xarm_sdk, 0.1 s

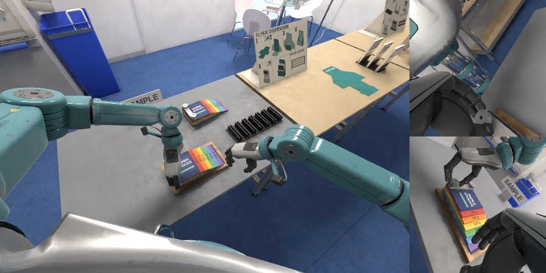R 394 -40 118, 0 0 -100, 32 95 0, 39, tips 15 20 124, 21 74 126, 4 74 125. L 323 169 83, 0 -1 -100, 93 37 -1, 21, tips 16 -28 124, 21 -65 125, 5 -64 125. Base. Camera 105 16 637, 60 13 -79, 21 -98 0
right.set_servo_cartesian([393.8, -40.1, 117.7, 179.9, -0.3, 161.2])
right.set_gripper_position(347)
right.move_thumb(14.7, 19.8, 124.0)
right.move_index(21.2, 73.9, 125.7)
right.move_middle(4.0, 73.9, 125.5)
left.set_servo_cartesian([322.9, 169.1, 82.7, -179.7, 0.5, 111.8])
left.set_gripper_position(186)
left.move_thumb(16.0, -28.2, 124.1)
left.move_index(21.3, -64.8, 125.3)
left.move_middle(4.5, -63.6, 124.8)
base.move(0.0, 0.0, 0.0)

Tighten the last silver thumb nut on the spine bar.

right.set_servo_cartesian([393.6, -39.9, 117.8, 179.9, -0.3, 161.2])
right.set_gripper_position(351)
right.move_thumb(14.6, 19.7, 124.0)
right.move_middle(4.1, 74.7, 125.8)
left.set_servo_cartesian([321.8, 169.1, 82.2, -179.9, -0.1, 122.8])
left.set_gripper_position(204)
left.move_thumb(15.9, -27.3, 124.0)
left.move_index(21.3, -66.8, 125.3)
left.move_middle(4.5, -66.1, 124.8)
base.move(0.0, -0.2, 0.0)
